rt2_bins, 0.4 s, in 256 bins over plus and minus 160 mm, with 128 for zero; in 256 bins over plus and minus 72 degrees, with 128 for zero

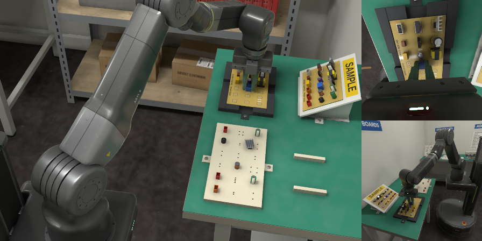R 431 533 19, 0 0 -100, 100 -4 0, 14. Base. Camera 374 -618 960, -9 72 -69, 99 14 1

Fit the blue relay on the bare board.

0 128 128 128 128 128 128 187 128 128 128
